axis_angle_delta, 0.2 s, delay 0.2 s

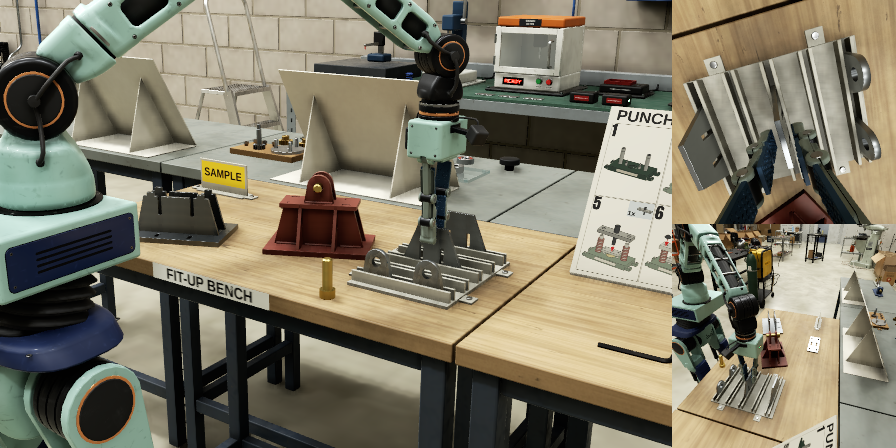R 503 -353 82, -1 0 -100, -100 0 1, 22. Base. Camera -620 -918 470, 79 53 -29, 56 -83 1

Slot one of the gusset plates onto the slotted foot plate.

position: 0.0 0.0 0.0; gripper: 0.0
base: 0.0 0.0 0.0
